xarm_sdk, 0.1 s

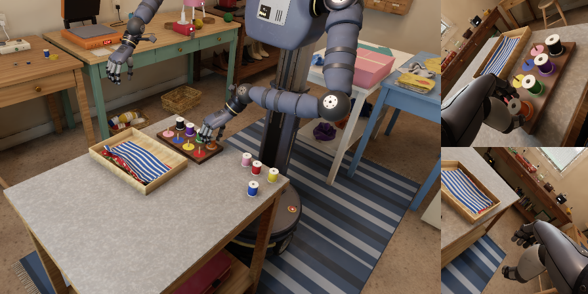R 480 -440 952, 8 3 -100, 95 28 9, 52, tips 15 13 124, 21 80 125, 3 80 126, -13 80 122, -27 83 109. L 379 -11 837, 4 -2 -100, -87 50 -5, 33, tips 15 -21 124, 21 -69 126, 4 -69 125, -13 -64 122, -28 -65 109. Base. Camera 1101 669 1525, -61 -53 -59, -69 72 7
right.set_servo_cartesian([479.5, -439.5, 952.2, 174.9, -0.2, 106.6])
right.set_gripper_position(462)
right.move_thumb(15.1, 12.9, 124.3)
right.move_index(21.3, 80.2, 125.4)
right.move_middle(3.5, 80.0, 125.6)
right.move_ring(-12.6, 80.4, 121.8)
right.move_little(-27.2, 82.8, 109.0)
left.set_servo_cartesian([379.4, -11.1, 837.2, -177.2, 0.0, -119.9])
left.set_gripper_position(293)
left.move_thumb(15.3, -21.0, 124.4)
left.move_index(21.1, -68.9, 125.9)
left.move_middle(3.7, -69.4, 125.3)
left.move_ring(-12.7, -63.5, 121.7)
left.move_little(-27.9, -65.2, 108.9)
base.move(0.0, 0.0, 0.0)

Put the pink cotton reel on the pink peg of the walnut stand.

right.set_servo_cartesian([479.4, -439.8, 952.3, 174.9, -0.2, 106.6])
right.set_gripper_position(459)
right.move_thumb(15.2, 13.0, 124.3)
right.move_index(21.2, 79.8, 125.4)
right.move_ring(-12.5, 80.1, 121.7)
right.move_little(-27.2, 82.9, 109.0)
left.set_servo_cartesian([379.4, -11.2, 837.5, -177.2, 0.0, -119.9])
left.set_gripper_position(431)
left.move_thumb(15.3, -15.0, 124.4)
left.move_index(21.1, -78.6, 126.0)
left.move_middle(3.7, -78.1, 125.4)
left.move_ring(-12.7, -75.0, 121.7)
left.move_little(-27.9, -78.7, 108.9)
